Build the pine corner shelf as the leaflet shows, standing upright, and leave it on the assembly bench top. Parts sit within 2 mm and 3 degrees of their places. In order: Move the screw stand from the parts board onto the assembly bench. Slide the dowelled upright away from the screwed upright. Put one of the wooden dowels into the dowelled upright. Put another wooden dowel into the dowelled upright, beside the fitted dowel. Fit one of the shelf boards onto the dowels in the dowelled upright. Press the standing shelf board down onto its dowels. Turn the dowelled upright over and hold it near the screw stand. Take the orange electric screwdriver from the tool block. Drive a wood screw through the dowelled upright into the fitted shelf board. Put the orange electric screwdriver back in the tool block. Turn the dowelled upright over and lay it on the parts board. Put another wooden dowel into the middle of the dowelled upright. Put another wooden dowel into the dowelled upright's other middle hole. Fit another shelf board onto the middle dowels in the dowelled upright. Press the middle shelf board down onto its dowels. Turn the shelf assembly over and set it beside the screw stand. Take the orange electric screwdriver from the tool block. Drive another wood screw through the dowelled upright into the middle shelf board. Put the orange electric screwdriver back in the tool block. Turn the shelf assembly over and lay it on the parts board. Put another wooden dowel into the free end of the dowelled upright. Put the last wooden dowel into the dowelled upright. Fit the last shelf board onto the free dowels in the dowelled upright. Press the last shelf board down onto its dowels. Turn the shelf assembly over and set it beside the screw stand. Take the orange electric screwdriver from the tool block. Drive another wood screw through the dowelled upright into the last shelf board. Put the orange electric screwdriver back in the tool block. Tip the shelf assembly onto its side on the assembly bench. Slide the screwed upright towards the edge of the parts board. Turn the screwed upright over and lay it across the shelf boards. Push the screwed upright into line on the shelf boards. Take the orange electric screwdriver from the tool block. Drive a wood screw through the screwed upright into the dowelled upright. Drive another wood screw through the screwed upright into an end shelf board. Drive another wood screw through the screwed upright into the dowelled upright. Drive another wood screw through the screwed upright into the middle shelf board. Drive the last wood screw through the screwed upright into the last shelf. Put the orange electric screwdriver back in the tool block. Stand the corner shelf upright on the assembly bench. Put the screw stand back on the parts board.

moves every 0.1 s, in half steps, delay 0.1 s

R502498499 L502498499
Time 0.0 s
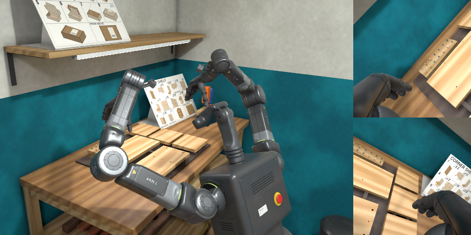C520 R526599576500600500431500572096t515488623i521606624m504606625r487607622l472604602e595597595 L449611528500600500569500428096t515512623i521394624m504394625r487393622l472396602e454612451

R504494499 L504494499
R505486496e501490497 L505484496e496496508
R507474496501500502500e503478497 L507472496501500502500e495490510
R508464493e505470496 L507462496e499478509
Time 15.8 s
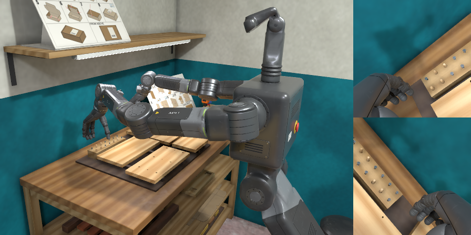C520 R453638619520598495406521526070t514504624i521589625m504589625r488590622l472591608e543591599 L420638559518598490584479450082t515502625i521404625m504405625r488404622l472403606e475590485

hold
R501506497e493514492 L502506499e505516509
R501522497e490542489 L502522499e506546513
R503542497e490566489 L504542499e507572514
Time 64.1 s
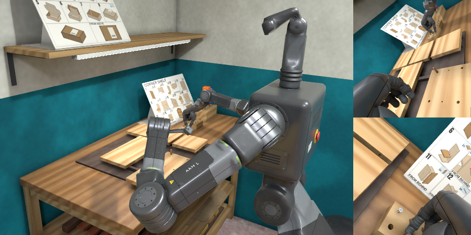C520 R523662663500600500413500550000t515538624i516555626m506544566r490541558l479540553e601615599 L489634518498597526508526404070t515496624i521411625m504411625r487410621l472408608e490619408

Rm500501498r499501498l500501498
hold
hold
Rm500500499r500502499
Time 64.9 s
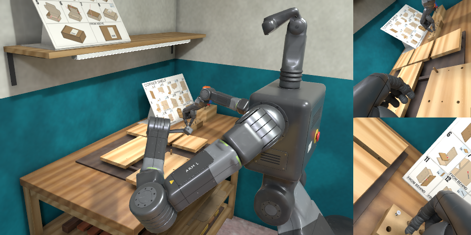C520 R523658663500600500413500549000t515538624i516555626m506545563r490543556l478542551e601614599 L489634518498597526508526404070t515496624i521411625m504411625r487410621l472408608e490619408

R498434431500476500500
R498446408500470500500
R497460393500468500500e543506502
R496472385497468499500
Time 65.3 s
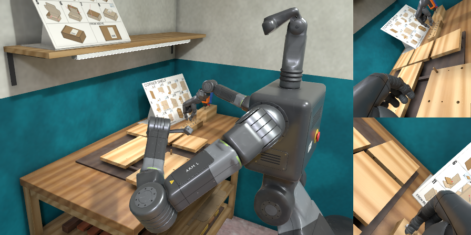C520 R522645648499600501406499534000t515538624i516555626m506545563r490543556l478542551e608614601 L489634518498597526508526404070t515496624i521411625m504411625r487410621l472408608e490619408

R496478383497468499500
R494482384498468501500
R496486383498468501500
R496490385497468499500
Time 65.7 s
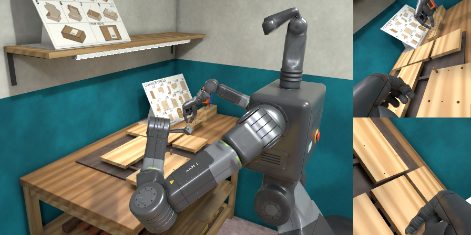C520 R521641624499600501401499512000t515538624i516555626m506545563r490543556l478542551e615616600 L489634518498597526508526404070t515496624i521411625m504411625r487410621l472408608e490619408

R496494383499468498500
R493498382499468498500
R494500384498468501500
R495502386498470501500
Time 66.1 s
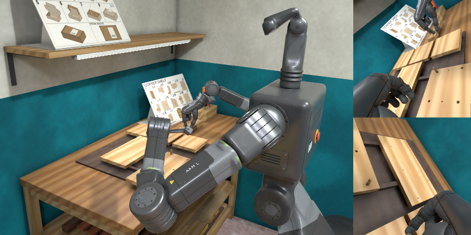C520 R520640600500600501401500489000t515538624i516555626m506545563r490543556l478542551e616618599 L489634518498597526508526404070t515496624i521411625m504411625r487410621l472408608e490619408

R497508387497470499500
R495512387499468498500
R494518390500468500500
R495528398500470500500
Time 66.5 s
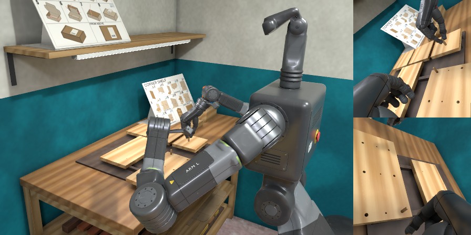C520 R519643576501600501406501466000t515538624i516555626m506545563r490543556l478542551e612622596 L489634518498597526508526404070t515496624i521411625m504411625r487410621l472408608e490619408

R499538416498474501500
R500544445498482501500
R501542472498488501500
R501526491
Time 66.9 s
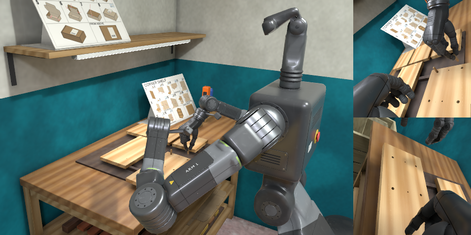C520 R518651561500600500413500451000t515538624i516555626m506545563r490543556l478542551e609628592 L489634518498597526508526404070t515496624i521411625m504411625r487410621l472408608e490619408

R502510499500498500500
hold
L502498499
hold
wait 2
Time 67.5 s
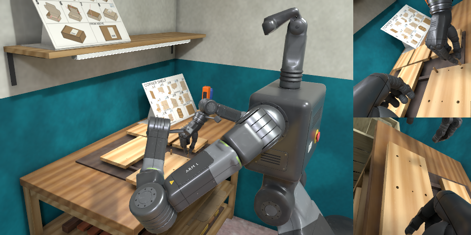C520 R518654561500600500414500450000t515538624i516555626m506545563r490543556l478542551e609629591 L489634518498597526508526404070t515496624i521411625m504411625r487410621l472408608e490619408

R501498502
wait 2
R500500500
R500510500499500503500
R501520497499500504500
R502524499
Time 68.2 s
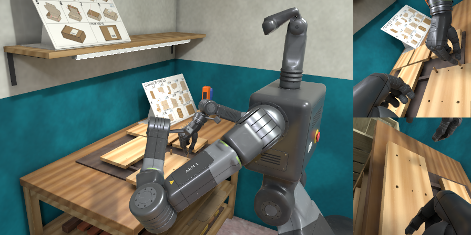C520 R518655561499600500413499450000t515538624i516555626m506545563r490543556l478542551e610629590 L489634518498597526508526404070t515496624i521411625m504411625r487410621l472408608e490619408

R501522497501500502500
R502514499
Rt503510497
L500498500
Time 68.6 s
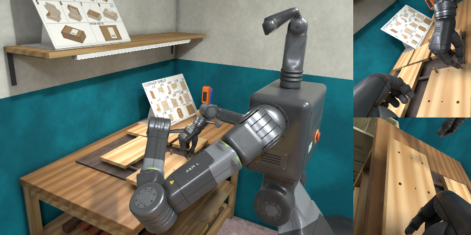C520 R518658561498600500413498450000t515538624i516555625m506545563r490543556l478542551e612631589 L489634518498597526508526404070t515496624i521411625m504411625r487410621l472408608e490619408

hold
R502504499
Rt501505499i500498500m500499503r500499501
Rt500488503i499512503m499498523r500494511l501497503
Rt499470503i501532503m498521552r499500541l503493524
Rt499457500i503541500m497555557r495538564l500510549
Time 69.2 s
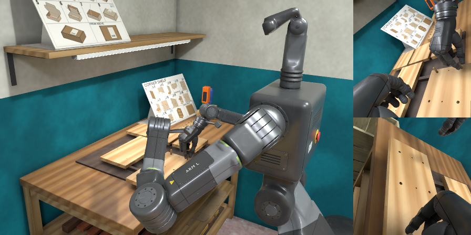C520 R518659561498600500413498450003t516533626i516561627m506541576r490539562l479540553e612631589 L489634518498597526508526404070t515496624i521411625m504411625r487410621l472408608e490619408

Rt499463497i503532498m499556538r495562554l494549552
Rt500476495i503517497r499558525l491565530
Ri503512497m500517500l494549505
Rm500511499r502514498l499521495
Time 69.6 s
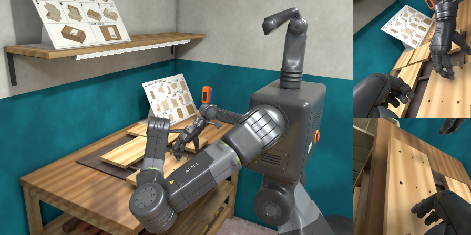C520 R518659561498600500413498450092t515490624i519598627m504597626r487595623l473589609e612631589 L489634518498597526508526404070t515496624i521411625m504411625r487410621l472408608e490619408

Rr500509499l500510495
Rl500507496
Rt500502501i500499500m500499500r500501499l499502499
R500482500t500512502i500493501m500493500r500493500l500493504
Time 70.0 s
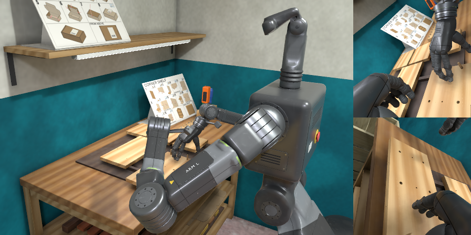C520 R518659561498600500413498450096t515488623i521605625m504606625r488606622l472603603e612631589 L489634518498597526508526404070t515496624i521411625m504411625r487410621l472408608e490619408

R500458500499502503500t500518501i500489500m500488500r500489500
R502452499506506504500t500514500i500492499m500488500r500488500l500493503
R504468499515512507500t499510499m500488500r500489500l500492503
R505484496524518509500t499510500i500494499m500488500r500488500l500492503
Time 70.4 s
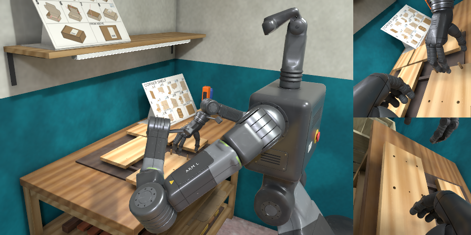C520 R518652561496600503412498452073t516504624i521592626m504594625r488594622l472595607e611629591 L489634518498597526508526404070t515496624i521411625m504411625r487410621l472408608e490619408

R504492494528520507500t500514500i500489500m500488500r500488500l500489502
R502492495530520509500t500513500i500487500m500488500r500488500l500486501
R501492496532520508500t500510500i500488500m500488500r500488500
R504492499533520510500t500502500i500489500m500494500r500495500l500492499
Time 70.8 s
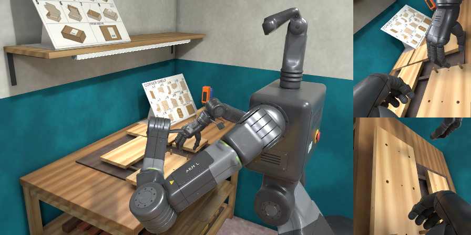C520 R518650561492597524406500466046t515518624i521580625m504579625r488579622l472579610e611630590 L489634518498597526508526404070t515496624i521411625m504411625r487410621l472408608e490619408

R504492501531518510500t500501500i500495500m500495500r500495500l500497500
R508492504530518513500t500502500i500496500m500497500r500497500l500498500
R508492506530518515500t501506499
R511492509529518517500t502522494i500489497m500494498
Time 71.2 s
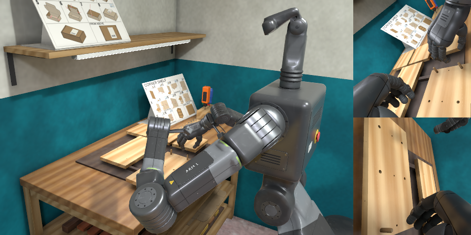C520 R519649562489588546402499479036t515521624i521572625m504572625r488572622l472575609e608633587 L489634518498597526508526404070t515496624i521411625m504411625r487410621l472408608e490619408

R513494514528518520500t500503500i500498500m500499500
R518498521525516523500t499495502i500502501
R524502528524512526500t499488503
R527504535517508530500
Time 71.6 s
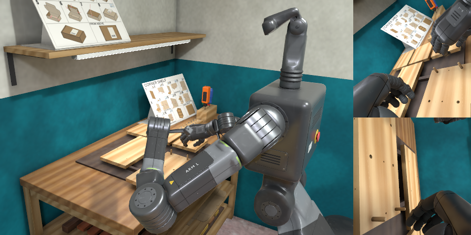C520 R522647566483575564401487490029t515526624i521570625m504570625r488572622l472574609e612637584 L489634518498597526508526404070t515496624i521411625m504411625r487410621l472408608e490619408

R531506542508504535500m500501500
R534510543498498537500
R534510543491494535500e601448523
R529512543484492533500e590440522 Le497494497
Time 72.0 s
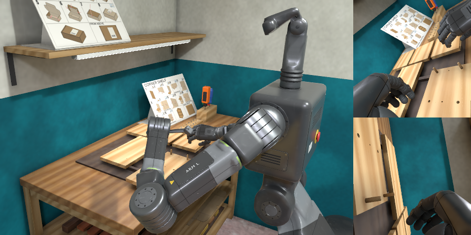C520 R528649575466567566408463491034t515522624i521571626m504571625r488572622l472574609e631633585 L489634518498597526508526404070t515496624i521411625m504411625r487410621l472408608e490619408

R526512540479492531500
R526512538476492527500
R525514536473492526500
R524514534470494525500
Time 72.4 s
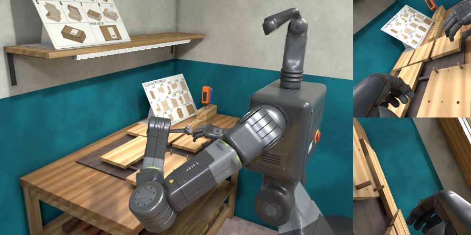C520 R533652583448567554418443493034t515522624i521571626m504571625r488572622l472574609e649621589 L489634518498597526508526404070t515496624i521411625m504411625r487410621l472408608e489618408

R522512535470496523500
R522512535470496523500
R522512535468496524500e531488485
R522514533467498522500
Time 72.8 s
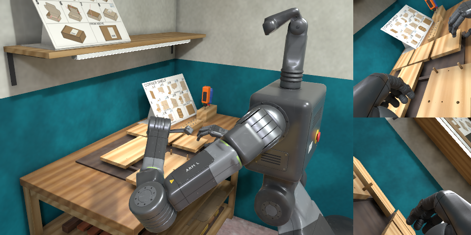C520 R538655589435567537430429504034t515522624i521571626m504571625r488572622l472574609e658615587 L489634518498597526508526404070t515496624i521411625m504411625r487410621l472408608e489618408

R520512533467500520500
R520512533471504520500
R521512531477508520500
R520512527483510518500
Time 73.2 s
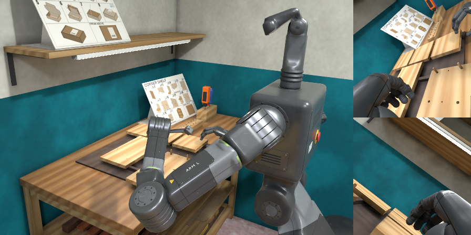C520 R542657596426563523441422520034t515522624i521571626m504571625r488572622l472574609e663614584 L489634518498597526508526404070t515496624i521411625m504411625r487410621l472408608e489618408

R516508522491512516500
R509504514498510511500
hold
hold
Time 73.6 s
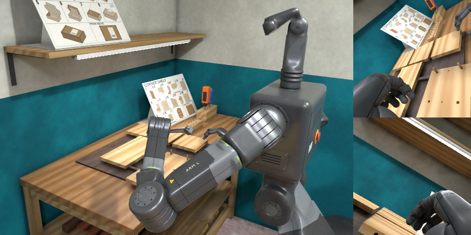C520 R545659600421556525451418529034t515522624i521571626m504571625r488572622l472574609e664616582 L489634518498597526508526404070t515496624i521411625m504411625r487410621l472408608e489618408

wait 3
R497500499
hold
hold
R497500499
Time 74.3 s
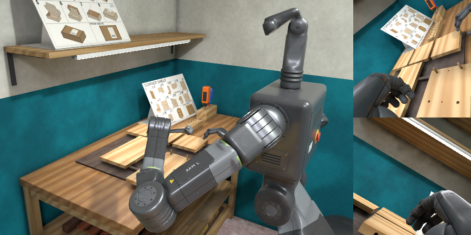C520 R545659600421556526451418529034t515522624i521571626m504571625r488572622l472574609e664617582 L489634518498597526508526404070t515496624i521411625m504411625r487410621l472408608e489618408

R491510503
R484522508
R477524512
R474518515
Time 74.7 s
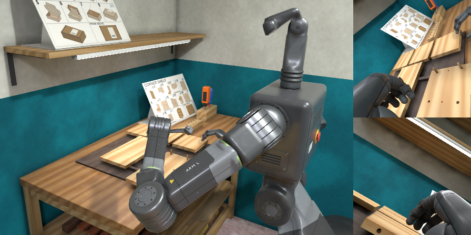C520 R543662601421556526451418529034t515522624i521571626m504571625r488572622l472574609e662619581 L489634518498597526508526404070t515496624i521411625m504411625r487410621l472408608e489618408

R472512516
R472508516
R472504516
R475500513
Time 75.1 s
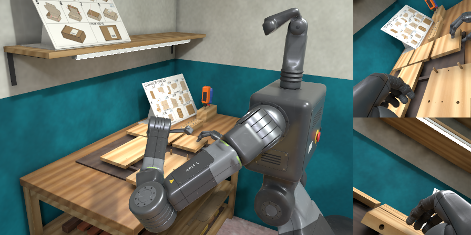C520 R537665605421556526451418529034t515522624i521571626m504571625r488572622l472574609e657625581 L489634518498597526508526404070t515496624i521411625m504411625r487410621l472408608e489618408

R486498507
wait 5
R500500500
hold
hold
R500498500i500496499m500498500r500497500l500497500
Ri500494499m500495500r500495500l500495500
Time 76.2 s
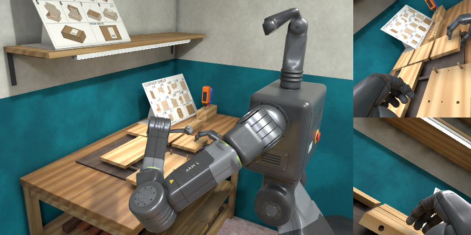C520 R534665606421556526451418529034t515522624i521571626m504571625r488572622l472574609e654626581 L489634518498597526508526404070t515496624i521411625m504411625r487410621l472408608e489618408

Ri500494500r500495500
Rm500495500r500495500l501495500
Ri500496500m500495500r500495500l501494500
Ri500495500m500495500r500495500l500494500
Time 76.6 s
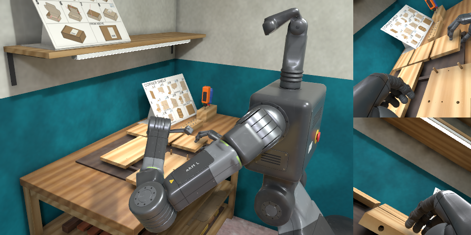C520 R534665606421556526451418529028t515522624i521565626m504566625r488565622l472568609e655626581 L489634518498597526508526404070t515496624i521411625m504411625r487410621l472408608e489618408

Ri500495500m500495500r500495500l500494500
Ri500495500m500495500r500495500l500494500
Ri500495500m500498500r500495500l500494500
R500500500i500495500m500501500r500494500l500494500
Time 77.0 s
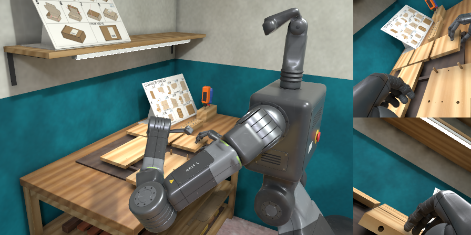C520 R534665606421556526451418529023t515521624i521559625m504561626r488560622l472560610e655626581 L489634518498597526508526404070t515496624i521411625m504411625r487410621l472408608e489618408

R500502500499500498500i500494500r500500499l500494500
R500502500t501512498i500496498m500497499r500497499l500498500
Rt502522495i499492496m500493498r500495498
Rt502529492i499487494m500491497r500496498
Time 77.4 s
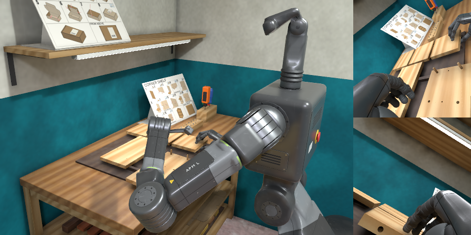C520 R534665606421556526450418529021t515522624i521557626m504560625r487559622l472555610e655626581 L489634518498597526508526404070t515496624i521411625m504411625r487410621l472408608e489618408

Rt502527492r501495498
Rt503527492m500491496r501494498l500499500
Ri499487495m501490496r501495498
hold
hold
